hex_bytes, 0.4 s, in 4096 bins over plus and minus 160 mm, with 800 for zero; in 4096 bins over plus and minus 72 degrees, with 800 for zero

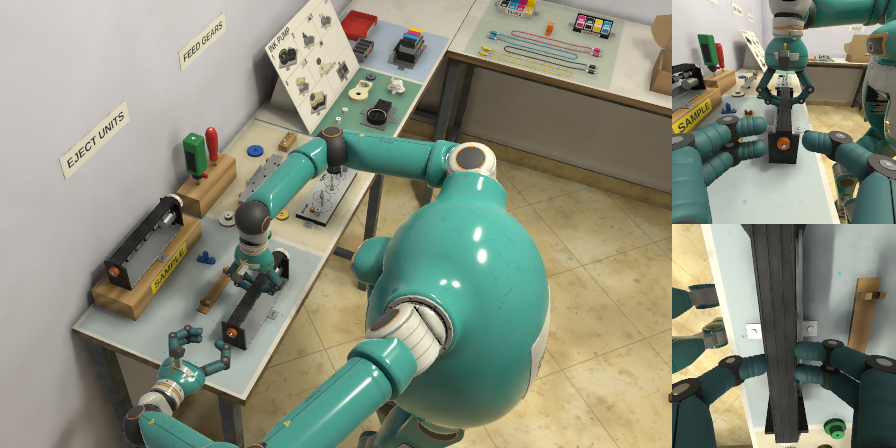R -118 1221 966, 0 100 1, -92 -1 38, 22, tips 0 -22 129, 12 17 130, -12 17 131. L -193 1153 784, 37 15 92, 93 1 -37, 30, tips 0 24 129, 12 -23 131, -12 -23 131. Base. Camera 2149, 4 72 69, 100 -5 0

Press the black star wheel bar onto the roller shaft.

8007FE829800800800C998006C88AC800907885800907886800800800800800800C2C800800800800800800800800800800800800
